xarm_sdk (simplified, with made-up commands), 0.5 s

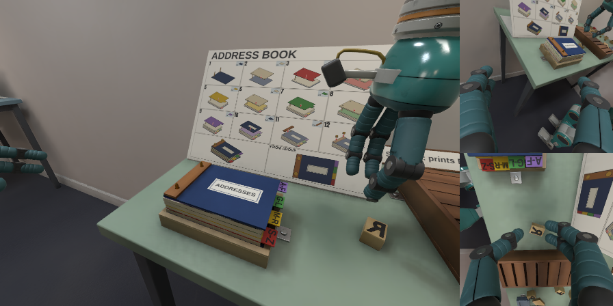R 405 -144 105, 2 2 -100, 97 -26 1, 33, tips 0 -29 145, 12 21 147, -12 21 146. L 362 315 107, 52 -74 -43, -71 -66 26, 126, tips 0 75 145, 12 -74 147, -12 -74 147. Base. Head 6 27. Camera 197 10 231, 89 10 -45, 11 -99 0
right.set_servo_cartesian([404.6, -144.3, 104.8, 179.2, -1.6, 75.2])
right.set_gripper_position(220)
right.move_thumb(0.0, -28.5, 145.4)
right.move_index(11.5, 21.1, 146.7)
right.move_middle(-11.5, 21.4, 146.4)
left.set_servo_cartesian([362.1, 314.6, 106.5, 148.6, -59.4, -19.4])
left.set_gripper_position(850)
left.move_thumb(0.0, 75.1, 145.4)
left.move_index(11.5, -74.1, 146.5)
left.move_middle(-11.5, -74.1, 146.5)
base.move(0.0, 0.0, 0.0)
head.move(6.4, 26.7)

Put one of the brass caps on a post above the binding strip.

right.set_servo_cartesian([388.1, -248.5, 97.0, 179.5, -0.9, 76.6])
right.set_gripper_position(152)
right.move_thumb(0.0, -22.2, 144.9)
right.move_index(11.5, 17.5, 146.2)
right.move_middle(-11.5, 18.2, 146.1)
base.move(-0.2, -0.1, 0.0)
